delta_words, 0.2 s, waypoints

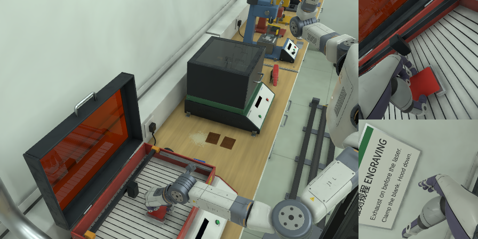R 334 263 1314, -97 -16 -20, -23 20 95, 96, tips 15 -12 123, 21 106 124, 4 106 125, -13 107 122, -28 104 102. L -70 959 676, 3 100 6, 91 0 -42, 33, tips 15 -14 113, 16 -79 114, 6 -45 62, -10 -42 56, -22 -41 51. Base. Camera 1078, 0 63 77, 100 0 0

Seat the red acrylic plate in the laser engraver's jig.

R right 0 L down 5 away 1 tipaway 0 close 15t500492498i501507499m500500500r499500500l501501501 B500500500
